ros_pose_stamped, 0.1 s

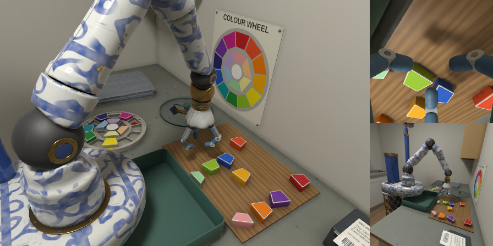R 470 115 81, 0 0 -100, 99 15 0, 47, tips 0 -32 132, 27 16 133, -27 16 133. Base. Camera 71 -413 614, 45 69 -56, 85 -53 3
pose: {position: {x: 0.4703, y: 0.1147, z: 0.0813}, orientation: {x: -0.651, y: -0.759, z: 0.000, w: 0.002}}
gripper: {position: 0.0471}
thumb: {thumb_x: 0.0000, thumb_y: -0.0319, thumb_z: 0.1324}
index: {index_x: 0.0273, index_y: 0.0155, index_z: 0.1325}
middle: {middle_x: -0.0270, middle_y: 0.0157, middle_z: 0.1326}
base: {forward: 0.0000, left: 0.0000, turn_left: 0.000}

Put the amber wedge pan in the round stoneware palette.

pose: {position: {x: 0.5013, y: 0.0564, z: 0.0761}, orientation: {x: -0.650, y: -0.760, z: 0.000, w: -0.002}}
gripper: {position: 0.0472}
thumb: {thumb_x: 0.0000, thumb_y: -0.0323, thumb_z: 0.1324}
index: {index_x: 0.0274, index_y: 0.0156, index_z: 0.1324}
middle: {middle_x: -0.0276, middle_y: 0.0156, middle_z: 0.1325}
base: {forward: 0.0000, left: 0.0001, turn_left: 0.000}
